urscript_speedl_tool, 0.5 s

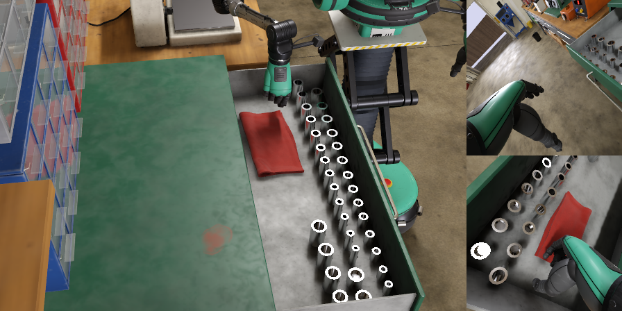R 134 1110 1290, -7 86 50, 5 51 -86, 29, tips 15 16 125, 15 78 125, 7 44 74, -10 41 66, -21 39 59. L 535 881 1041, 0 100 0, -13 0 99, 96, tips 15 12 123, 21 -106 124, 4 -106 125, -13 -107 122, -28 -104 102. Camera 1181, 0 73 68, 100 0 0

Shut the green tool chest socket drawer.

speedl(in_tool([-0.012, 0.061, -0.171, -0.69, 0.10, 0.18]), a=5) # right
rq_move(177) # right
set_thumb([0.000, 0.000, 0.000]) # right
set_index([0.000, 0.000, 0.000]) # right
set_middle([0.000, 0.000, 0.000]) # right
set_ring([0.000, 0.000, 0.000]) # right
set_little([0.000, 0.000, 0.000]) # right
speedl(in_tool([0.000, 0.000, 0.000, 0.00, 0.00, 0.00]), a=5) # left
rq_move(0) # left
set_thumb([0.000, 0.000, 0.000]) # left
set_index([0.000, 0.000, 0.000]) # left
set_middle([0.000, 0.000, 0.000]) # left
set_ring([0.000, 0.000, 0.000]) # left
set_little([0.000, 0.000, 0.000]) # left
